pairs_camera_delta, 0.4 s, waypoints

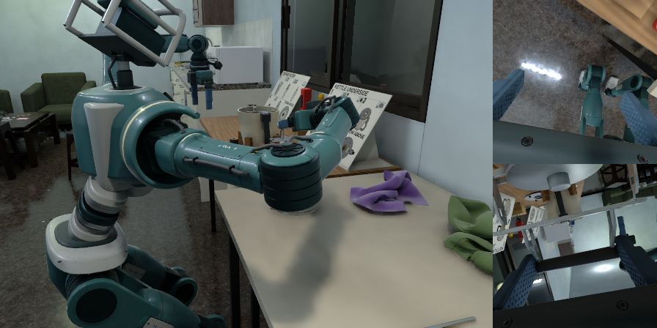R 140 -108 976, -29 -2 96, -95 11 -29, 89. L -163 -221 1348, 1 95 32, 52 27 -81, 110. Base. Camera 455, -1 -95 -32

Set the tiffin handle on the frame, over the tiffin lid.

R: position x=-2 y=+9 z=+3 rotation rx=+0.2 ry=+0.0 rz=+0.0 grip=-10 | L: position x=+0 y=+0 z=+0 | base forward=+0 left=+0 turn_left=+0.0
